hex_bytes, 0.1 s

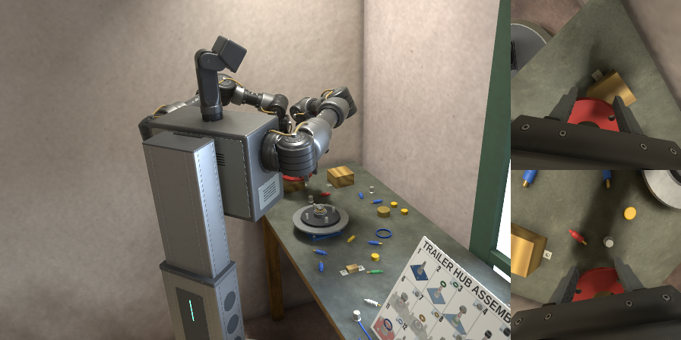R 151 866 1752, 2 100 -1, -57 0 -82, 60. L 37 866 1830, -2 100 1, 57 0 82, 60. Base. Camera 971, -4 43 90, 100 9 0

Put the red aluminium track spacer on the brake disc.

8AB8A07CF80080080074875575F7D2800800800759800800800
